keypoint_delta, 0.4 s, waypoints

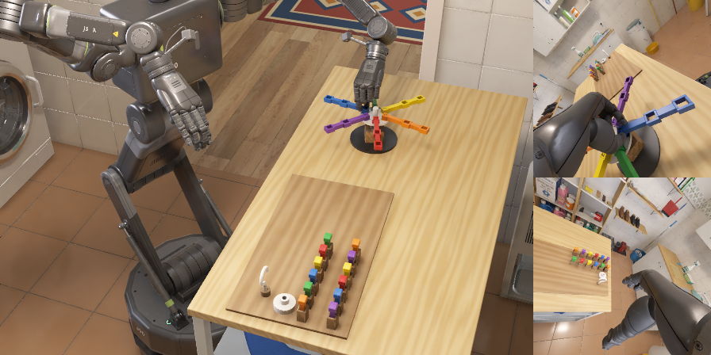R -201 974 1371, 0 100 0, 68 0 -73, 96, tips 15 -12 123, 21 106 124, 4 106 125, -13 107 122, -28 104 102. L 239 1244 1851, -1 99 -12, 42 12 90, 1, tips 5 -34 122, 17 -56 125, 7 -45 62, -10 -43 56, -22 -42 51. Base. Camera 1352, -2 63 78, 100 3 0

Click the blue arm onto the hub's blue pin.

R500500500501500500501500500 L502494500494500496498500504t510485496i501513495m500500500r500501499l501501500 B500501500
